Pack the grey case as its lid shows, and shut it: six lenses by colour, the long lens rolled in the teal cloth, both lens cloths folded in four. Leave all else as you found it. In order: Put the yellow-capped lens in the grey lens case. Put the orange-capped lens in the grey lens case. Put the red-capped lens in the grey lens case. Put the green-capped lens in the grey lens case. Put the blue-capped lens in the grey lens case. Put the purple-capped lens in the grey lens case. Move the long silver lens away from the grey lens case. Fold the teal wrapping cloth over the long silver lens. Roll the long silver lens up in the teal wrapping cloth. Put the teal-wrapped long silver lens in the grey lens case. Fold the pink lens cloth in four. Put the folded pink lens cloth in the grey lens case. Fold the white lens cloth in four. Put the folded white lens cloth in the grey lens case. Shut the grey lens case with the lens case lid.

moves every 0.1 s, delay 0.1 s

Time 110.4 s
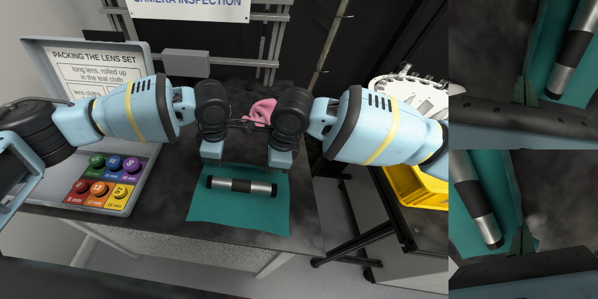C550 R528612324500600508515492599002e596553282 L491612329503600507485508401002e414557305 E508550

R499488493509500499500 L499487493510500499500
R500489492510500499500 L499489492511500499500
R499490491511500498500 L498490491511500499500
R499492490511500498500 L498492491511500499500
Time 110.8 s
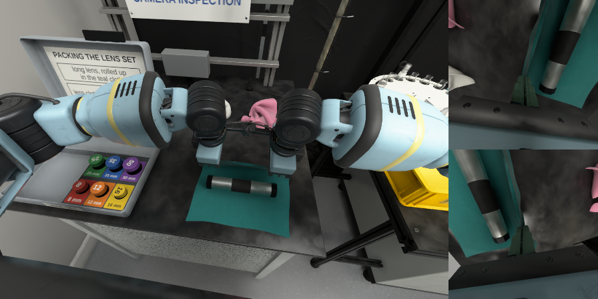C550 R528607321501598522515478596002e600551281 L491607326505597522485523404002e411555305 E508550

R499494490511500498500 L498494491511499498500
R500496490511500498500 L499496491511499498500
R499497490511500498500 L499497490511500499500
R499497491511500498500 L498497490511500499500
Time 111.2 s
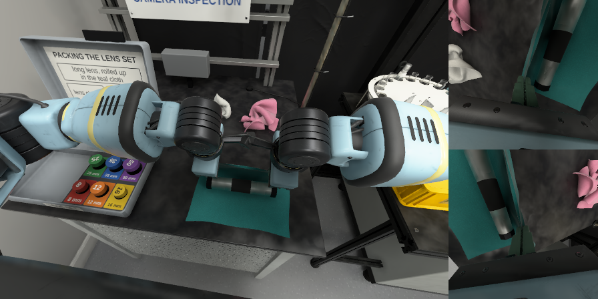C550 R527604317503592538514462591002e601550280 L491604322507592538487539409002e409555304 E508550

R499498490511500498500e500498500 L498497490512500499500e499497501
R499500490511500498500e499499501 L498500490511500499500
R499501490512500498500 L498501490511500499500
R499503490512500498500 L499503490511500499500
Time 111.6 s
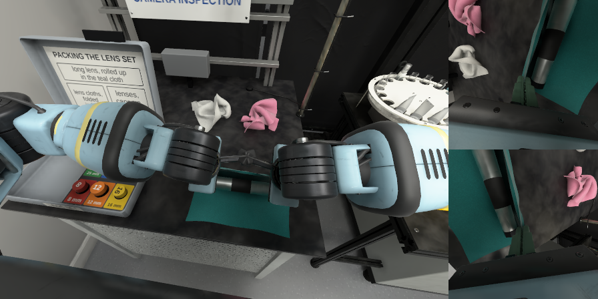C550 R527603313505584553513446583002e601550280 L490603318509584553487554417002e409555304 E508550

R499504490511500498500 L498503490512500499500
R500504490511500498500 L498504491512500498500
R500504491511500498500 L498504491511500498500
R499504492510500498500 L498504491510499499500
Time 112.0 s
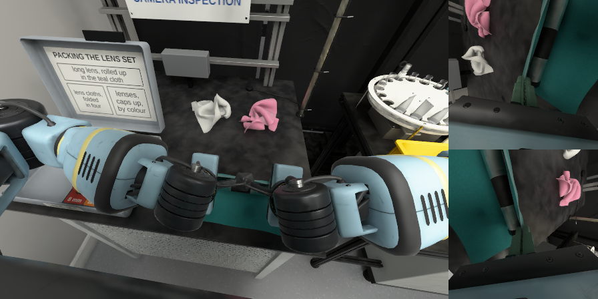C550 R526605308507574567511432573002e598554281 L489605313511573567489568427002e411559304 E508550

R499504493508500498500 L498504492509499500500
R500503494506500499500 L499503495506500500500
R500502496504501500500 L499502497503500500500
L500501499502500500500
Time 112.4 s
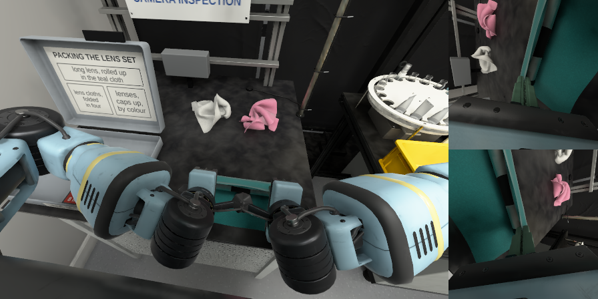C550 R526606305508566575510425565002e595557282 L489606310512566575490575435002e414561304 E508550

L500500500
hold
hold
R501500499 L499501499499500500500
R501500498 L499501498
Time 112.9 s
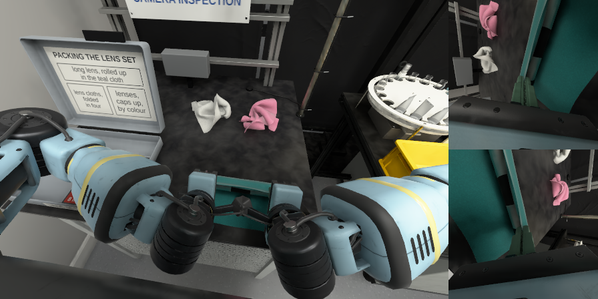C550 R526606305508565575510424564002e595557282 L489606310512565575490576436002e414562304 E508550

R500501496499500500500 L499501496498499500500
R500501494498500500500 L499502494498499501500
R500501494497500500500 L499502494498500501500
R500501494 L499501495498500500500
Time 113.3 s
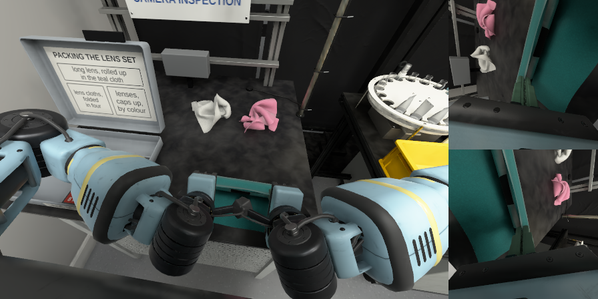C550 R525606303508567574510425566002e595558282 L489607308511567574490574434002e415562304 E508550

R500501496 L499501496
R500501497499500499500 L499501497499500500500
hold
hold
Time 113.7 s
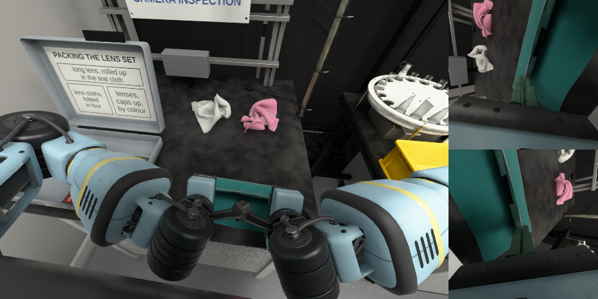C550 R525607302508568573510427567002e595558282 L489607307511568572490573433002e414563304 E508550

R501500500500500500500
hold
R501500500500500500514 L499500500500499500514
hold
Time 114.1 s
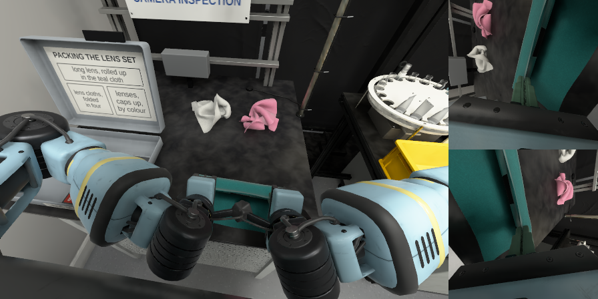C550 R525607302508568573510427567004e595558282 L488607307511568572490573432012e414563304 E508550

hold
hold
hold
hold
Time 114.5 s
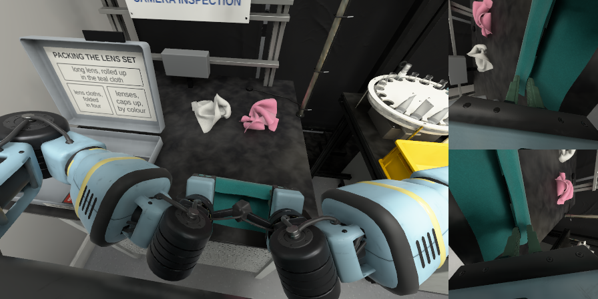C550 R526607302508568573510427567016e595558282 L488607307511568572490573432016e414563304 E508550

hold
hold
R499500498499500500500 L500500498498501501500
R499499496496500501503e500495501 L500499496496501501503
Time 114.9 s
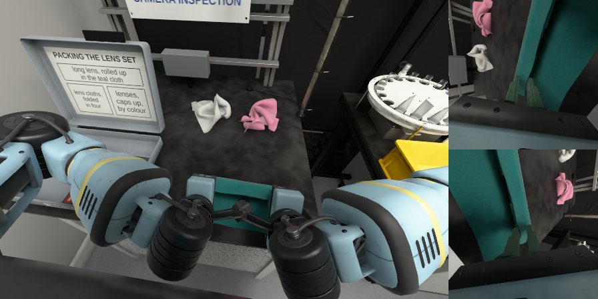C550 R525607301508568572510427568016e595558282 L488607306511569571489572432016e414563304 E508550

R499497493493500501500 L500497493494500501500
R498495490491500502500 L500495491491500501500e500494501
R498495490489500502500 L500494492489501502500
R499494493488500502500 L499493494488500502500
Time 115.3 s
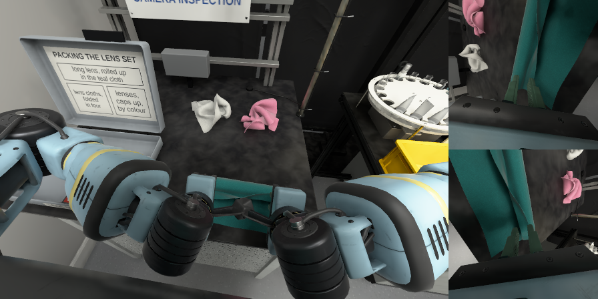C550 R525605298506577563512437577019e596556282 L488605303510578562488563423019e414561304 E508550

R499492496488500502500 L499492495488500502500e497486502
R499491496488500502500 L500491496488500502500e496477504
R500490496488500501500 L500490496488500502500e495481503
R499490496488500501500 L499490496488500501500e495489500
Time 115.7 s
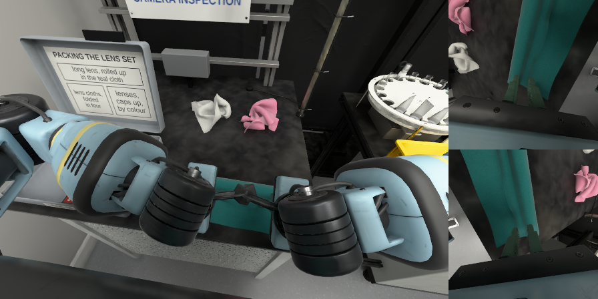C550 R525601296504588548513452587019e599552281 L488601301508588547486548413019e412554305 E508550

R499491497489500501500 L499492497489500501500
R500492497491500501500 L499493498491500501500
R500495498494500501500 L500495498494500501500
R500497499496500501500 L500496498496500501500
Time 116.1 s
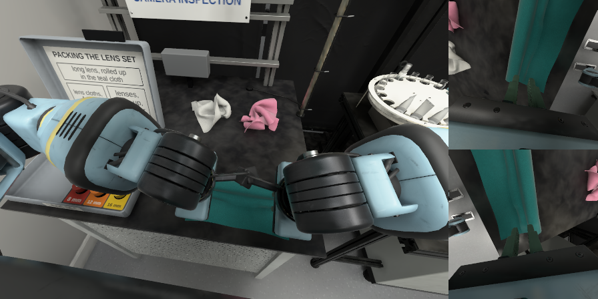C550 R524598294503593536513464592019e600550281 L488598300506593535486536408019e411551305 E508550

hold
hold
hold
R500501502499500500500 L501501503499500500500
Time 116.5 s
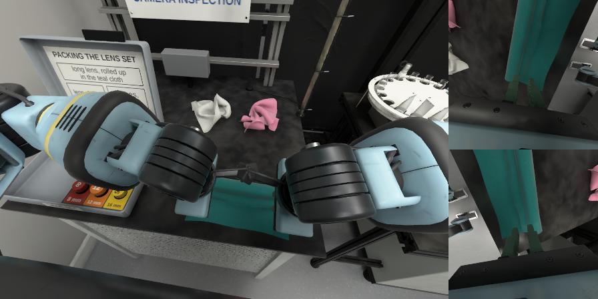C550 R524597294502594534514466593019e600550281 L488597300506594534486534407019e411551305 E508550

R500501505497500500497 L502502506497500500497
R500502511495500501500 L502503510495500501500
R500504515493501501500 L503503514493500501500
R500504517492501501500 L504504517491500501500
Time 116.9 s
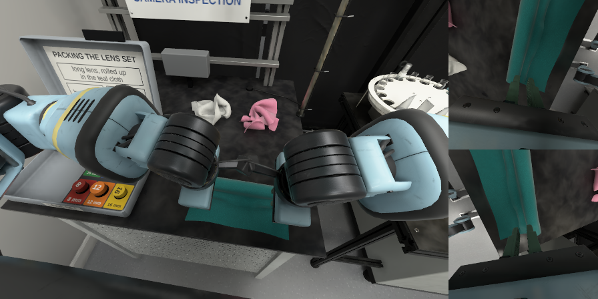C550 R524598299502596527514473595016e601551280 L489598304505596527485527405016e410552305 E508550

R500504518491500502500 L504505518491499501500
R500505518491500502500 L504505517491499501500
R500506517491500501500 L504505517491500501500
R500508516491500501500 L504508516491500501500
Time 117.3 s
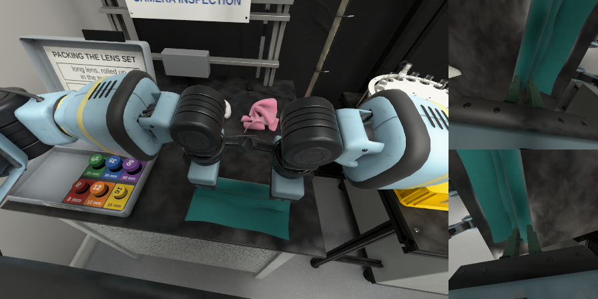C550 R524601306500599514515486598016e599552281 L490601311503599513486513402016e411553305 E508550

R501511515492500501500 L503511514492500501500
R501512512493500501500 L502513511493500501500
R501512509494500501500 L501512508495500501500
R501509506496500501500 L501509506497500500500
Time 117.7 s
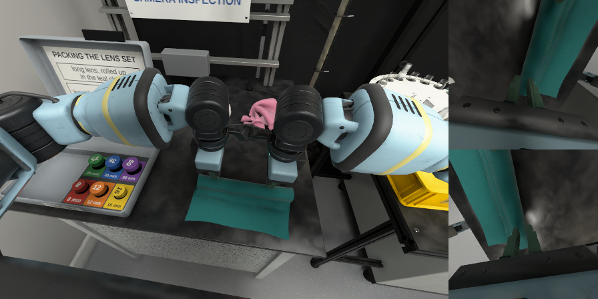C550 R525606311499600502515498599016e597555281 L491606316502600502486502401016e414556305 E508550

R501505503 L501505504498500500500
R500502501 L500502501
R500500500500500500500 L500501500
R500500500
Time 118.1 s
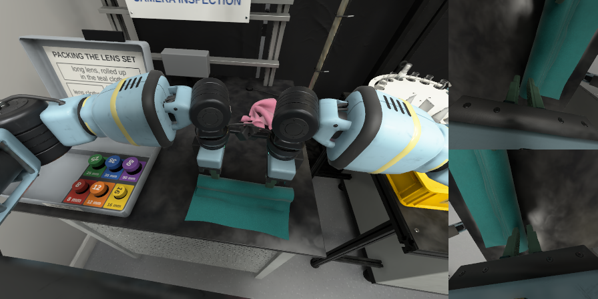C550 R525607312498600501515500599016e597556282 L492607317502600500486500401016e414557305 E508550

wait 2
R500501500 L500500500
L500501500
R500502500 L500502500
R500502500 L500503500
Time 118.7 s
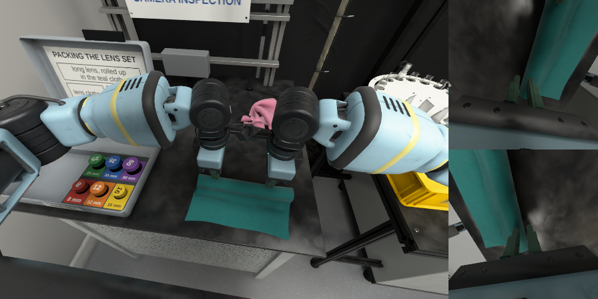C550 R525607312498600501515499599016e597556281 L492607317502600500486501401016e414557305 E508550

R500503500 L500503500
hold
R499502497 L499502497
R499502494 L499502494
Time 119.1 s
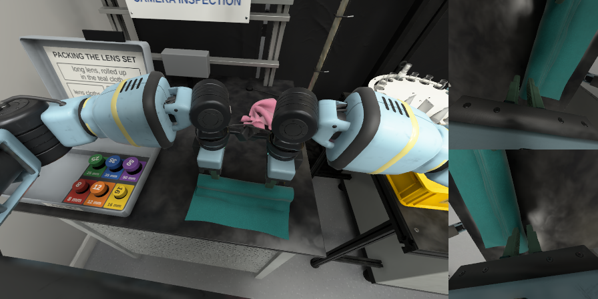C550 R525608312499600501515499599016e597556282 L492607317502600500486501401016e414557305 E508550

R499501493 L499502493
R499501492 L499501492
R499502492 L499501492
R500502492 L498502493
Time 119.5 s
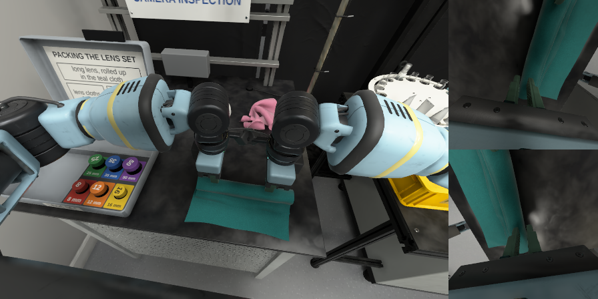C550 R524607309498600501515499599016e598557281 L491607314502600500486501401016e413557305 E508550

R500502492 L498502493
R499502492 L499502492499500500500
R499502493 L499502492
R499502493 L498502492
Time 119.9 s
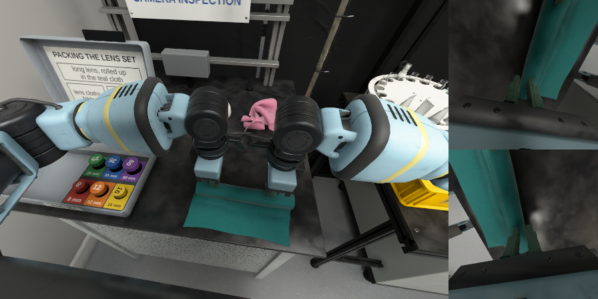C550 R524607306498600501515499599016e598557281 L491607311502600500486500401016e413558305 E508550

R499502492 L498502493
R499502492 L498502493
R499502492 L499502492
R499502492 L499503492
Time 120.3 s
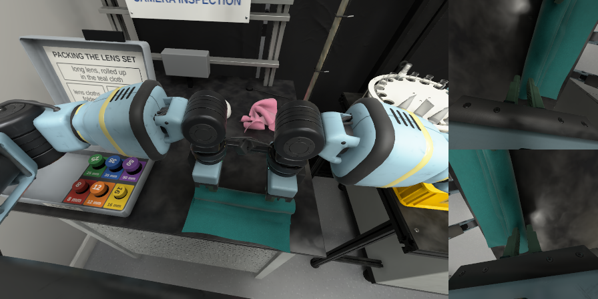C550 R524607303498600501515499599016e599557280 L490607308502600500486500401016e412558304 E508550

R499502492 L498503492
R499502492 L498502493
L499502495
hold
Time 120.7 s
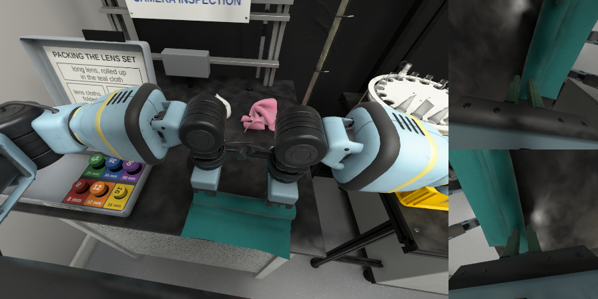C550 R523607300498600501515499599016e599558280 L490607305502600500486500401016e412559304 E508550

hold
hold
R500500499497500500509 L499500500498500500509
R500498499495500501538 L499498499495500501538
R500495499491500501500 L500495499492500501500
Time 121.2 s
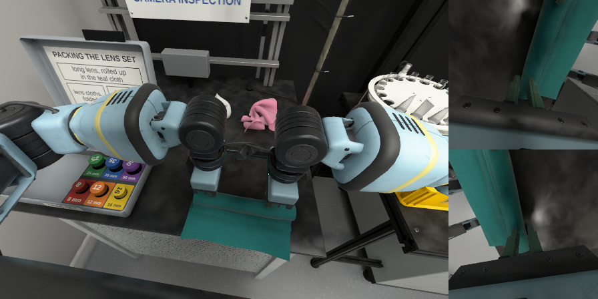C550 R523607300498600498515502599032e599558280 L490607305502600498486498401028e412559304 E508550

R500492498487500501500 L500493498489501502500
R499495497486500502500 L500496497486501502500
R499500496485500503500 L499500497485500502500
R499504496485500502500 L499504496484500502500
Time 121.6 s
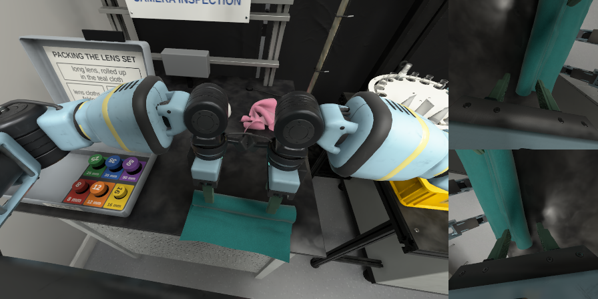C550 R523605299496598480515520597054e597559281 L490605304499598480485480403054e414560304 E508550

R499505495485500502500 L499506495485500502500
R499507495486500502500 L500508494487500502500
R499509495489500502500 L499509494489500502500
R500511494494500501500 L499510494494500501500
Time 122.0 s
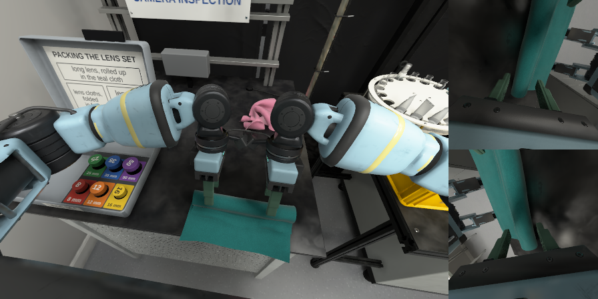C550 R523608297493591459514541590054e594563281 L489608301496591460486460410054e417564304 E508550

R499511494 L499511495
R499509495 L499509496500500500500
R500506497 L500506497
L500503499
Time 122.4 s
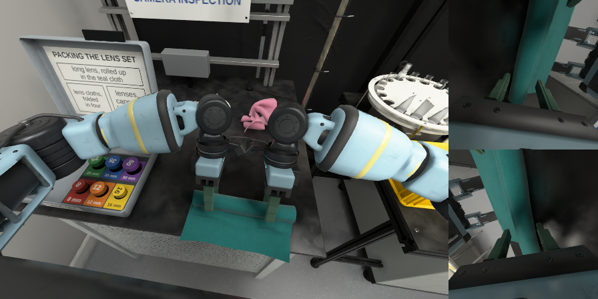C550 R523612294492590456514544589054e594565281 L489612299496590456486456411054e417566303 E508550

hold
hold
R500500501500500500497 L500501501500500500497
R500501502 L500501502
R500501503500500500497 L500501502500500500497
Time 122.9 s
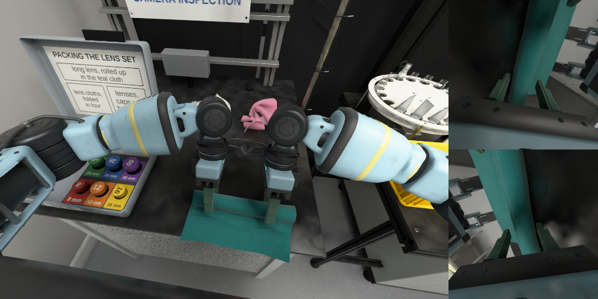C550 R523613294492590456514544589051e594566281 L489613300496590456486456411050e417566303 E508550

R500501502 L500501502
R500501501500500500497 L501501501500500500497
hold
R500500500500500500497 L500500500500500500497
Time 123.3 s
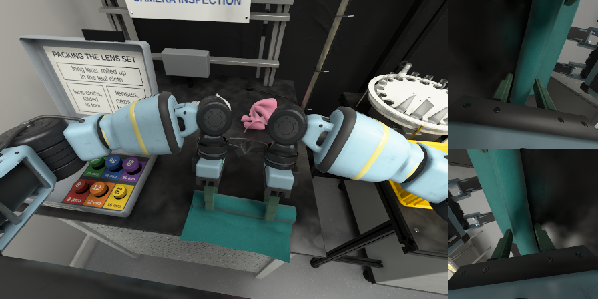C550 R523613295492590456514544589046e594566281 L489613300496590456486456411044e417566303 E508550

hold
R500500500500500500497 L500500500500500500497
L500500500
R500500500500500500497 L500500500500500500497
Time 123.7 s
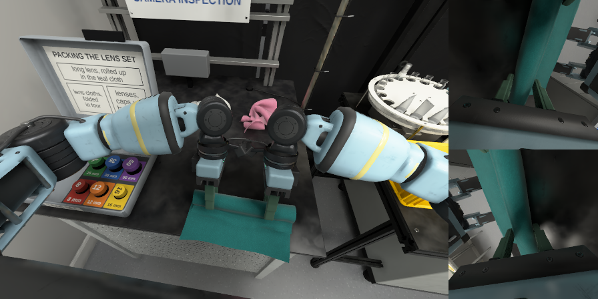C550 R523613295492590456514544589040e594566281 L489613300496590456486456411040e417566303 E508550

hold
R500500500500499500497 L500500501500499500497
R500500502502499500500e501495501 L500500502502499500500
R500499504505500499500 L501499505505500499500
R501498508509500499500 L501498509509499499500e498490502
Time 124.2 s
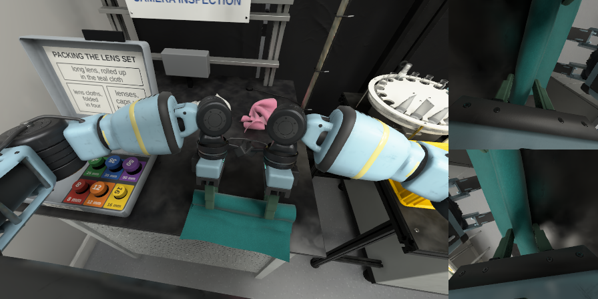C550 R523613296493591459514541590040e594564281 L489613301496591459486459410040e416566303 E508550

R502497511513499499500 L502497512512499499500
R502497513515499498500 L502497513514499498500
R501498513515500498500 L502498513515499498500
R501499513515500498500 L502499514516500498500
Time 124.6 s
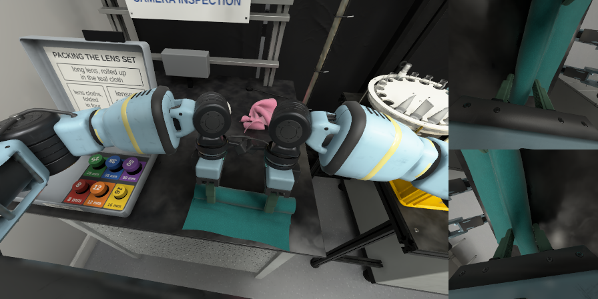C550 R524612302496598479514521597040e596561281 L490612306499598478486478403040e415562304 E508550

R502500513516499498500 L502499514516500498500
R502500513516499498497 L502499514516499497500
R502500513516500498500 L502499514516499497500
R502501513515500498500 L502500514516500498500
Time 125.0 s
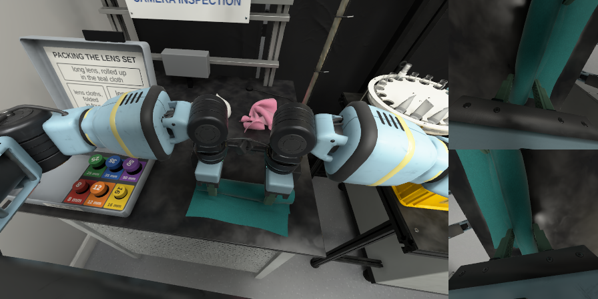C550 R524612308499600503515497599039e598559280 L491612312502600502486503401040e412560304 E508550

R502501513515500498497 L502500514515500498500
R502501513516499498500 L502499514515499498500
R502501513516499498497 L502499514516499498500
R502502513515500498497 L502499514516500498500
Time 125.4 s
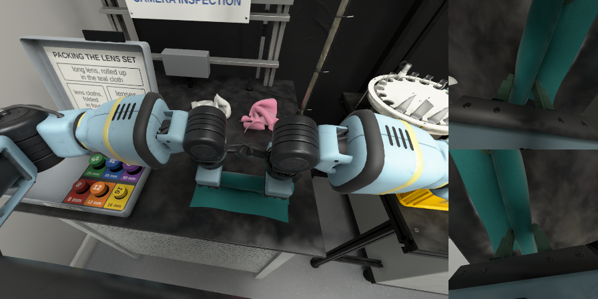C550 R525611313502596527514473595038e599559280 L492612318505597525486526404040e411560304 E508550

R502502513515500498497e501498500 L502499514515500498500
R501502512513500498497 L501499512514499498497e499498500
R501502511511500498500 L501499510513499498500e499498500
R501503507508499499497 L501499508509500498500
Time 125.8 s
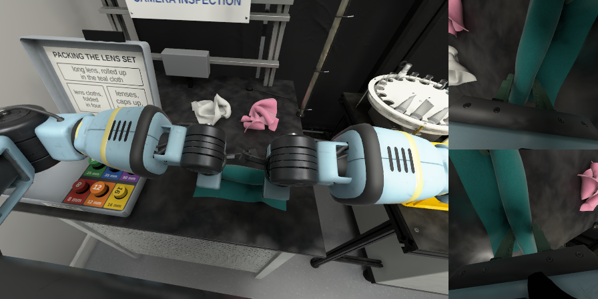C550 R525611319504589546513454588037e599558280 L492612323507589545487546412039e411559304 E508550

R501503504505499499497 L501500505505500499500
hold
hold
hold
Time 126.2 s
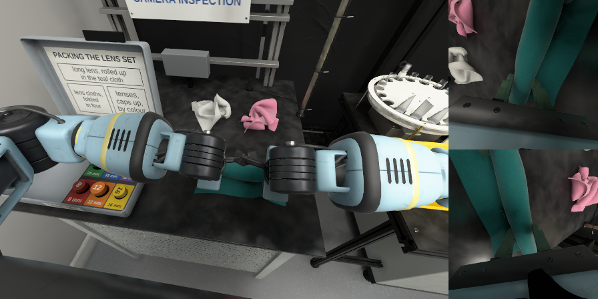C550 R526611320505586551512449585037e599558280 L492612325508587549487549414039e411560304 E508550

R501502500498500500511 L500496501501500500508
R502500501 L501493502
hold
L500499500
hold
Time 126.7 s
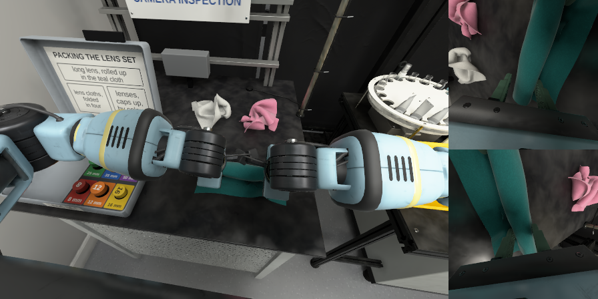C550 R526611320505587549513450586035e600558280 L493610325508586550487550414047e411559304 E508550

hold
hold
hold
hold
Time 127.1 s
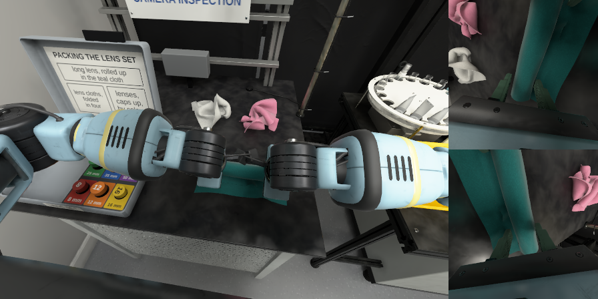C550 R526611320505587549512451586048e600558280 L493610325508586550487550414047e411559304 E508550

hold
R500498499 L500499499
R499496498 L500498498499501500500
R499493496499500501500 L500495496
R499491495498500501497 L499492495498500500496
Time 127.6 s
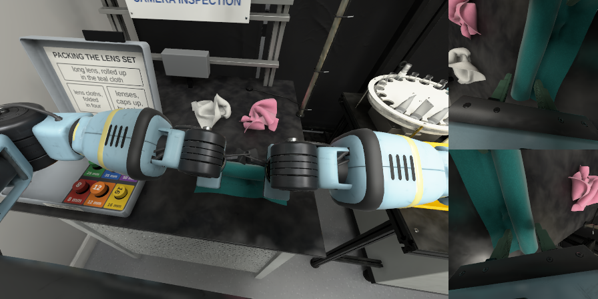C550 R526609319504587549513451586048e600557280 L492609324508587549487549414047e411558304 E508550

R499489496498500500500 L499490495498500500500
R499489498498500500497 L500490497497500501497
R500490502497500500500 L500491502497500501500
R501491506497501501497 L501491506497500500497
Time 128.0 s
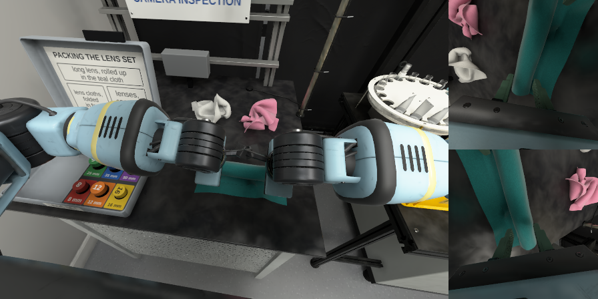C550 R526605318504589546513454588042e600555280 L492605323508589545486546412040e411556304 E508550

R501492507497501501500 L501493507497500500500
R501494507498500500497 L501494507497500500497
R501496505 L501495505
R500497503499500500497 L501497503499500500497
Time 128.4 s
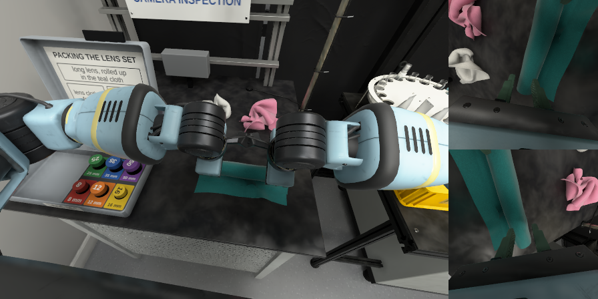C550 R526602321504590543514457589036e600553280 L493602326508590542486543411034e411554305 E508550

L500499501
R500500501500500500497 L500500501500500501497
R500500500
R500500500500500500497 L500500500500500500497
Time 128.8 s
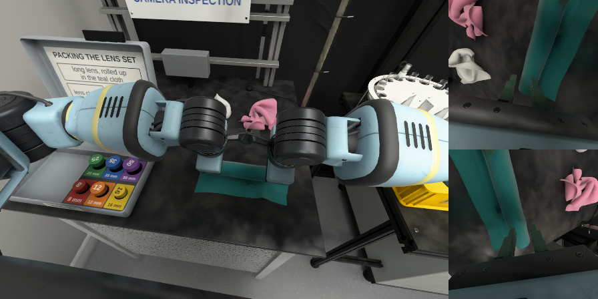C550 R526602322504591542514458590030e599553281 L493602326507591542486542410028e411554305 E508550

hold
R500500500500500500497 L500501499500500500497
hold
R500500500500500500497 L500500500500500500497
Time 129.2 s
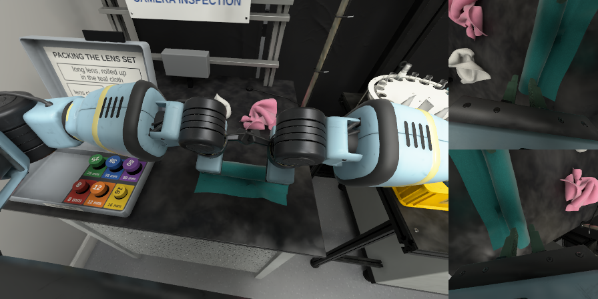C550 R526602322504591542514458590024e599553281 L493602326507591542486542410022e411554305 E508550

hold
R500500500500500500497 L500500500500500500497
L500500500
R500500500500500500496
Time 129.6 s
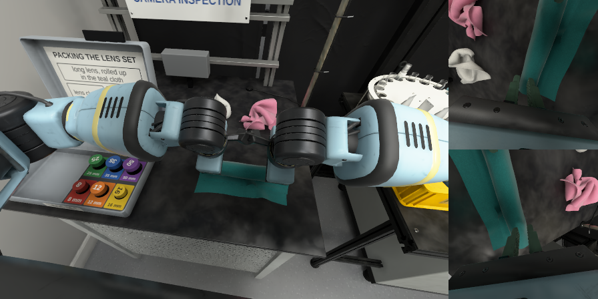C550 R526602322504591542514458590018e599553281 L493602326507591542486542410016e411554305 E508550

R500501500 L500501501
R500503501 L500503501
R500505502 L500505502
R500506503 L500506503500500500497
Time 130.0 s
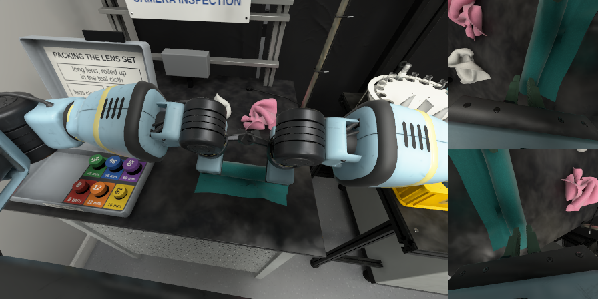C550 R526603322504591542514458590014e599554281 L493603327507591541486542410016e411555305 E508550

R501506503 L501506503
R501506502 L501505502
R500504501 L501504501
R500502501 L500502501
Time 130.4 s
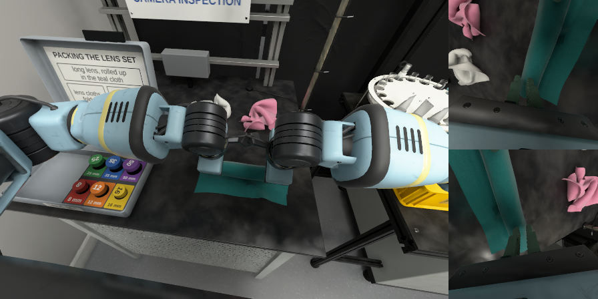C550 R526605323504591542514458590014e599555280 L493605328507591542486542410013e412556304 E508550

R500501501
hold
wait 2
L500501500
R500501500
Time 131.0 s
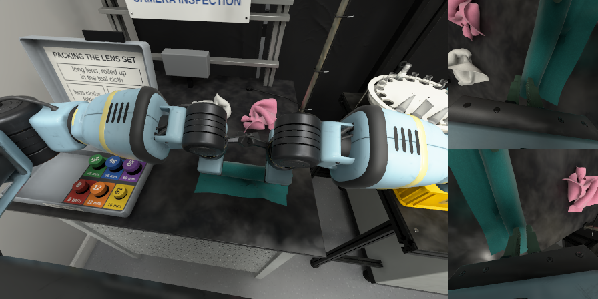C550 R526605323504591542514458590014e599555280 L493605328507591542486542410013e411556304 E508550

R500502501 L500502501
L500502501
R500501501500499500500 L500502501
R500502500 L500502501
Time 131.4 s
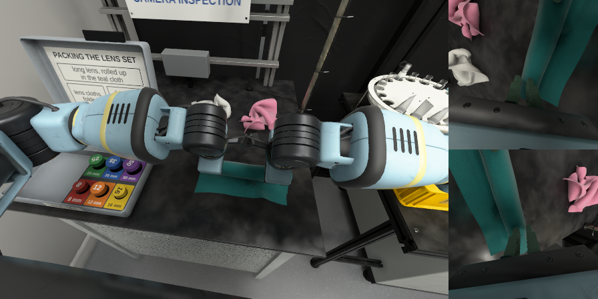C550 R526606323504591542514458590014e599555281 L493606328507591542486542410013e411556304 E508550

R500502499 L500503499
R500503496 L500503496
R500504494 L499504494
R499505493 L499505493500500500500
